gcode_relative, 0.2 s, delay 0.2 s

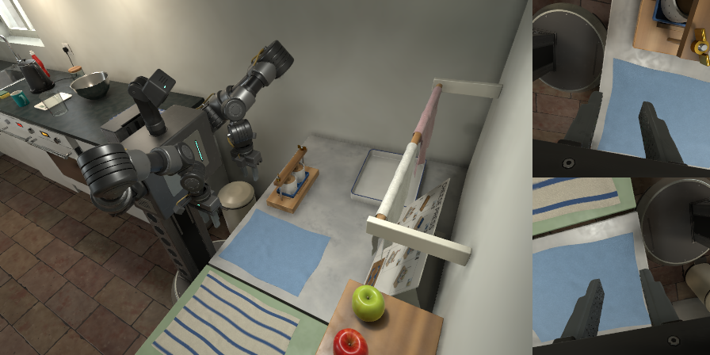R 325 -125 212, 1 -1 -100, -100 2 -1, 39. L 321 129 211, -1 1 -100, 100 -4 -1, 40. Base. Camera 968 -582 1026, -47 59 -66, 84 52 -14

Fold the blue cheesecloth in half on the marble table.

T1 G91 G1 X-1.0 Y2.1 Z-40.2
T2 G91 G1 X0.7 Y-2.5 Z-39.9 A0.0 B-0.3 C0.8 S40.3
